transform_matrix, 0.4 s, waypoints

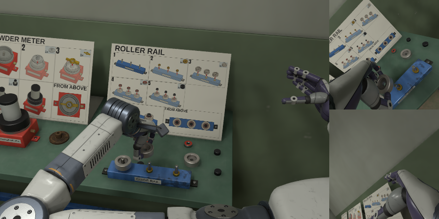R 499 -33 1180, 38 92 4, 87 -38 31, 96, tips 15 -12 123, 21 106 124, 4 106 125, -13 107 122, -28 104 102. L 463 359 979, 1 1 -100, -91 41 0, 29, tips 16 -17 111, 16 -76 113, 7 -45 63, -10 -42 56, -22 -41 51. Base. Camera -279 346 1640, 82 -4 -57, -4 -100 2
right matrix: -0.299 0.875 0.382 0.499 0.082 -0.375 0.923 -0.033 0.951 0.307 0.040 1.180; gripper: 0.096; thumb: 0.015 -0.012 0.123; index: 0.021 0.106 0.124; middle: 0.004 0.106 0.125; ring: -0.013 0.107 0.122; little: -0.028 0.104 0.102
left matrix: -0.415 -0.910 0.008 0.463 -0.910 0.415 0.008 0.359 -0.010 -0.004 -1.000 0.979; gripper: 0.029; thumb: 0.016 -0.017 0.111; index: 0.016 -0.076 0.113; middle: 0.007 -0.045 0.063; ring: -0.010 -0.042 0.056; little: -0.022 -0.041 0.051
base: 0.000 0.000 0.000

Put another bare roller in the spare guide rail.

right matrix: -0.298 0.875 0.382 0.499 0.082 -0.375 0.923 -0.032 0.951 0.307 0.040 1.180
left matrix: -0.418 -0.908 0.004 0.454 -0.908 0.418 0.003 0.349 -0.004 -0.003 -1.000 0.973; gripper: 0.014; thumb: 0.016 -0.024 0.111; index: 0.016 -0.069 0.111; ring: -0.010 -0.043 0.056; little: -0.021 -0.041 0.052
base: 0.000 0.001 0.000
